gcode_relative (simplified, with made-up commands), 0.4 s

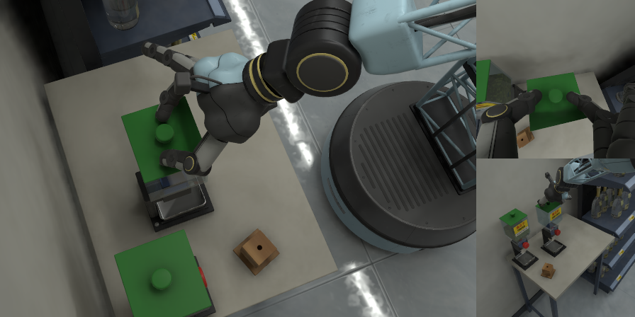R 861 -38 379, 63 -18 -76, -26 -97 1, 45, tips 0 -38 175, 30 122 159, 0 31 178, -30 122 160. Camera 926 232 1075, -19 -27 -94, -92 39 8

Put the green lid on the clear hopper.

G91 G1 X0.0 Y0.0 Z0.0 A0.0 B0.0 C0.0 S41.0
M100 (thumb) 0.0 5.7 0.7
M100 (index) 0.0 1.4 -1.2
